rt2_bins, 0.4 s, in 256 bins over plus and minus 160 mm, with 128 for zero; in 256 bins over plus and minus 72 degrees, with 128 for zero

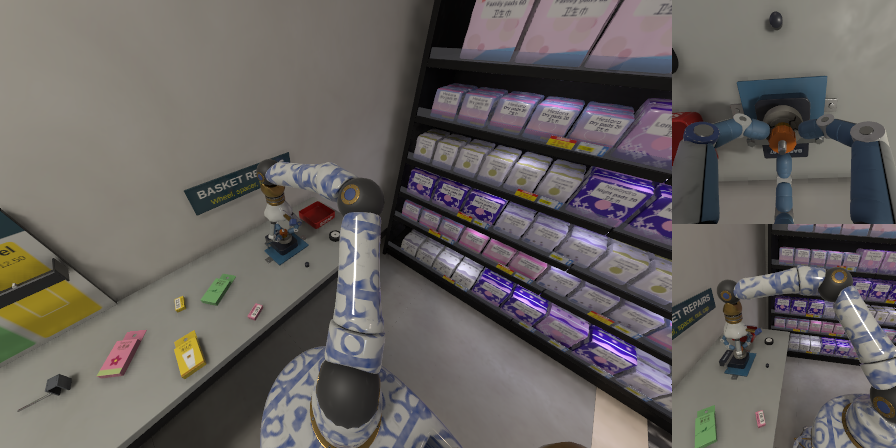R 554 -192 81, 1 -1 -100, 55 84 0, 36, tips 0 -26 132, 23 13 133, -23 13 132. Base. Camera 0 91 650, 53 -53 -66, -71 -71 0

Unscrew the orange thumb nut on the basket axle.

0 129 127 128 128 128 39 190 128 128 128 128 128 128 128 128 128 128 128 128
